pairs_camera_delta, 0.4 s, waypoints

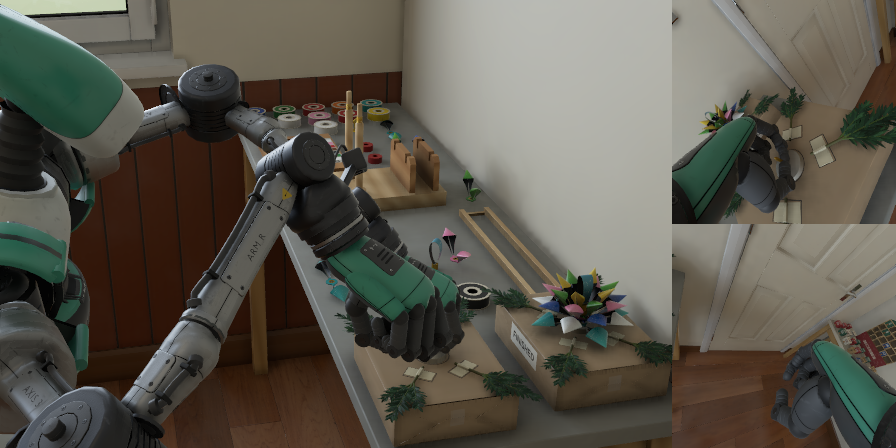R 62 136 953, 0 91 42, 91 17 -37, 5, tips 18 33 106, 18 61 108, 7 43 74, -10 40 66, -22 39 59. L 135 175 1312, 10 91 39, -95 -3 32, 0, tips 18 -38 106, 22 -51 109, 7 -45 63, -10 -43 56, -22 -41 51. Base. Camera 774, 0 -91 -42

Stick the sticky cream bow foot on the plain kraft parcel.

R: position x=+0 y=+0 z=+0 grip=-1 thumb thumb_x=+0 thumb_y=+0 thumb_z=+0 index index_x=+0 index_y=+0 index_z=+0 middle middle_x=+0 middle_y=+1 middle_z=-1 ring ring_x=+0 ring_y=+0 ring_z=+0 little little_x=+1 little_y=+1 little_z=-1 | L: position x=+1 y=+6 z=+4 rotation rx=+0.0 ry=+0.0 rz=+0.0 thumb thumb_x=+1 thumb_y=-7 thumb_z=-4 index index_x=-1 index_y=+6 index_z=-4 middle middle_x=+0 middle_y=+0 middle_z=+1 ring ring_x=+0 ring_y=+0 ring_z=+0 little little_x=+0 little_y=-1 little_z=+1
